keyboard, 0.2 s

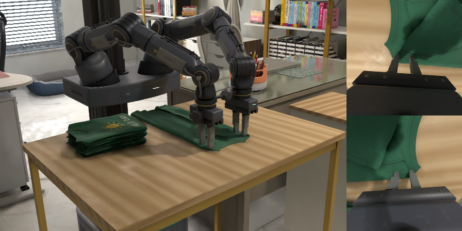R 91 511 1221, 0 100 0, 61 -1 -79, 28. L 217 510 1323, -1 100 0, -61 0 79, 28. Base. Camera 531, -1 32 95, 100 3 0

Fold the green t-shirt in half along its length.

R> f3 L> f3
